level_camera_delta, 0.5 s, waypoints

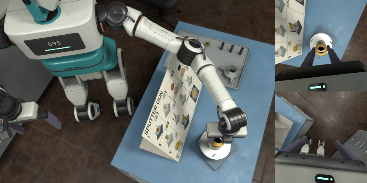R -441 770 253, 0 100 0, -100 0 -9, 128. L 217 993 246, 0 100 0, 100 0 -3, 52. Base. Camera 1127, -10 89 44, 99 12 0

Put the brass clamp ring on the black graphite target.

R500500500 L499519500500489500490 B500500500
